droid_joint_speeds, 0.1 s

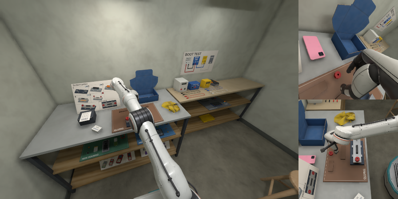R joints -16 57 36 -62 91 48, 854 106 96, -2 -1 -100, 59 -81 -1, 25, tips 21 33 177, 22 99 178, 9 62 105, -14 57 94, -30 56 85. Torso joints 391. Camera 29 135 677, 81 -21 -55, -25 -97 0

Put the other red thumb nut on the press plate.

[0.12, -0.01, 0.16, 0.37, -0.66, -0.21, 0.81, 0.000, 0.000, 0.000, 0.000, 0.000, 0.000, 0.000, 0.000, 0.000, 0.000, 0.000, 0.000, 0.000, 0.000, 0.000, 0.001]
